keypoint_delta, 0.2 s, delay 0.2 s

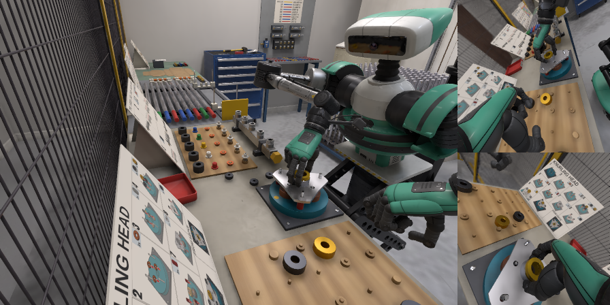R 216 400 579, 0 100 0, -71 0 -71, 39, tips 16 20 124, 24 74 125, 6 74 125, -10 40 60, -21 40 54. L 304 337 316, 0 100 0, 75 0 -66, 23, tips 16 -20 106, 17 -73 107, 6 -44 74, -10 -40 67, -22 -39 60. Base. Camera 480, 1 48 88, 100 -1 0

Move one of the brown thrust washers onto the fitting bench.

R499487500490500489512500511t503537486i498479494m500480492r499502496l500501498 L500500500494499506507499495t501492499i501507499m500500498r500500497l500500498 B500500500
